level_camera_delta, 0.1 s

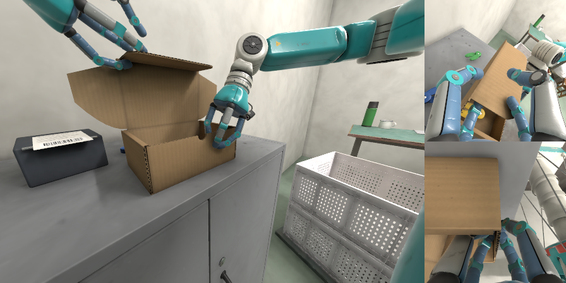R 9 95 297, -36 87 -35, 4 -35 -93, 0, tips 0 -6 122, 8 0 122, 0 8 123, -7 0 123. L -148 -88 301, 55 43 71, 47 -87 16, 47, tips 0 32 123, 31 0 123, 0 -29 122, -34 0 124. Base. Head -40 17. Camera 1055, 0 30 95, 100 0 0

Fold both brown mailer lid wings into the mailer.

R500500500500500500499t500528475i465500464m500462460r539500458 L489496501474487468499t500500500i501500500m500502499r497500500
